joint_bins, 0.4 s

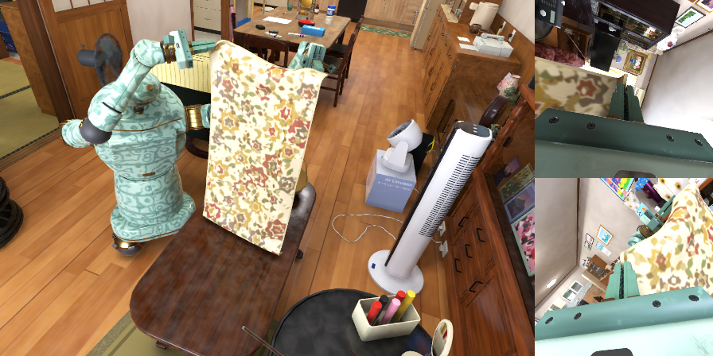R joints 145 -13 -40 77 87 -51 76, 443 243 1271, 9 99 13, 80 0 -60, 3. L joints 144 48 -16 46 102 -96 -81, 677 522 1249, 93 -35 5, 0 13 99, 4. Torso joints 13. Camera 1501 -81 1598, -69 38 -62, 42 90 9

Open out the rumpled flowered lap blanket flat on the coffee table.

140 124 129 109 137 142 116 0 149 120 124 106 116 135 120 0 127
